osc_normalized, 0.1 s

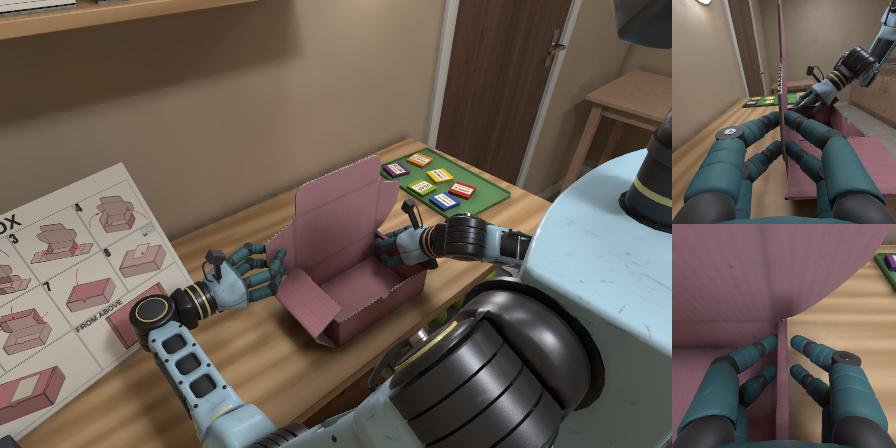R 465 -127 49, 79 -3 -62, -4 -100 0, 12, tips 19 -13 131, 19 15 131, -19 14 131, -19 -14 131. L 508 123 131, -1 -100 0, -99 1 -11, 0, tips 19 5 131, 19 -8 131, -19 -6 131, -19 7 131. Base. Camera 7 426 659, 59 -52 -61, -66 -75 1

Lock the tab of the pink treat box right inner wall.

[0.000, 0.000, 0.000, 0.000, 0.000, 0.000, 0.88, 0.000, -0.030, 0.000, 0.000, -0.009, 0.000, 0.000, -0.009, 0.000, 0.000, 0.008, 0.000, 0.000, 0.000, 0.000, 0.000, 0.000, 0.000, 1.00, -0.004, 0.015, 0.012, -0.006, -0.031, 0.019, -0.006, -0.025, 0.012, -0.006, 0.019, 0.019, 0.000, 0.000, 0.000]
